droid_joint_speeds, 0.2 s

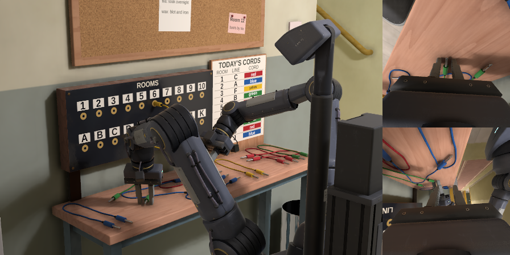R joints -21 16 -11 98 36 66 -95, 421 -21 96, -3 76 -64, -100 -4 0, 33. L joints 4 18 18 98 -19 59 -30, 474 159 15, 17 -19 -97, 76 65 0, 25. Torso joints 254. Base. Camera -757 1141 630, 70 -67 -24, -69 -72 0

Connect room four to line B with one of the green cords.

[0.00, 0.00, 0.00, 0.00, 0.00, 0.00, 0.00, 0.70, 0.00, 0.00, 0.00, 0.00, 0.00, 0.00, 0.00, 1.00, 0.000, 0.000, 0.000, 0.00]
